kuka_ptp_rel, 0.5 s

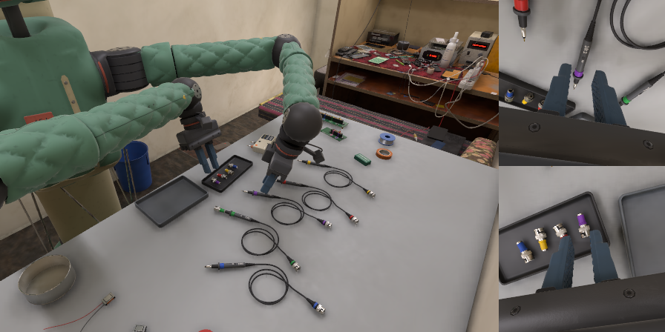R joints 100 -1 -94 118 74 -91 -67, 498 274 52, 41 5 -91, 10 -99 0, 19. L joints 99 65 -98 112 113 -91 -96, 650 346 45, -27 -21 -94, 61 -79 0, 25. Torso joints 455. Camera 1078 -99 563, -60 54 -60, 66 75 2

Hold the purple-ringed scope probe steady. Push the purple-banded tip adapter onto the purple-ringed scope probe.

R: PTP_REL {A1 -1.63, A2 0.81, A3 -2.23, A4 -0.32, A5 -3.03, A6 2.78, A7 -3.96}
L: PTP_REL {A1 -2.09, A2 0.08, A3 -0.32, A4 0.05, A5 -1.64, A6 1.66, A7 -0.56}
